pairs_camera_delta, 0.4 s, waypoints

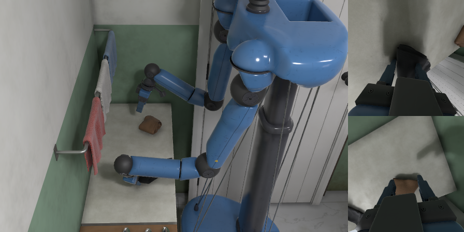R -166 -52 1882, -28 71 64, 22 -60 77, 60. L -149 263 1613, 19 35 92, 33 -90 27, 52. Base. Camera 2014, 2 -79 -62

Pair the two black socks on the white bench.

R: position x=-1 y=+0 z=+1 rotation rx=-0.1 ry=+0.0 rz=-0.1 | L: position x=+4 y=+1 z=+15 rotation rx=+0.8 ry=+0.2 rz=-0.3 grip=-8 | base forward=+0 left=+0 turn_left=+0.0
